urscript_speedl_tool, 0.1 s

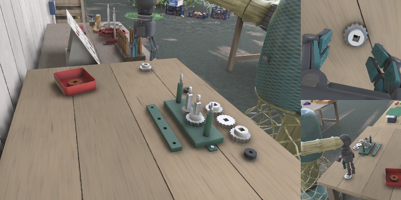R -17 343 987, -1 100 0, 94 1 -35, 76. Base. Camera 418, 2 50 86, 100 -4 0

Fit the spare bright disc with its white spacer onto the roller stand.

speedl(in_tool([0.025, 0.015, 0.016, 0.00, 0.00, 0.00]), a=5)
rq_move(82)
set_base([0.000, 0.000, 0.00])
